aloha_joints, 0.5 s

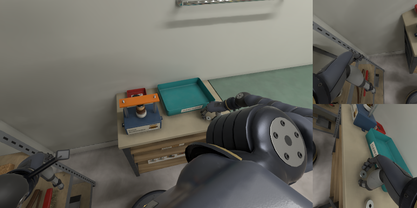R joints 118 127 -144 85 118 -45 -83, 220 -587 18, 0 0 -100, 91 42 0, 36, tips 15 21 125, 24 72 125, 6 72 125, -10 40 66, -21 39 59. L joints 32 33 -49 137 18 -107 60, 420 120 201, 0 0 -100, -100 0 0, 96, tips 15 12 123, 21 -106 124, 4 -106 125, -12 -107 122, -28 -104 102. Torso joints 779. Base. Head -43 50. Camera 106 -53 685, 47 -44 -77, -68 -73 0
[0.564, 0.581, -0.851, 2.384, 0.314, -1.862, 1.047, 1.00, 0.015, 0.012, 0.123, 0.021, -0.106, 0.124, 0.004, -0.106, 0.125, -0.012, -0.107, 0.122, -0.028, -0.104, 0.102, 2.061, 2.210, -2.510, 1.479, 2.061, -0.779, -1.441, 0.37, 0.015, 0.021, 0.125, 0.024, 0.072, 0.125, 0.006, 0.072, 0.125, -0.010, 0.040, 0.066, -0.021, 0.039, 0.059, 0.779, 0.000, 0.000, 0.000, -0.750, 0.876]

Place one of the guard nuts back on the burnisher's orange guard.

[0.564, 0.580, -0.851, 2.384, 0.314, -1.862, 1.047, 1.00, 0.015, 0.012, 0.123, 0.021, -0.106, 0.124, 0.004, -0.106, 0.125, -0.013, -0.107, 0.122, -0.028, -0.104, 0.102, 2.061, 2.210, -2.510, 1.479, 2.062, -0.780, -1.441, 0.09, 0.015, 0.032, 0.125, 0.024, 0.062, 0.125, 0.006, 0.063, 0.125, -0.010, 0.040, 0.067, -0.021, 0.039, 0.059, 0.779, 0.000, 0.000, 0.000, -0.749, 0.876]
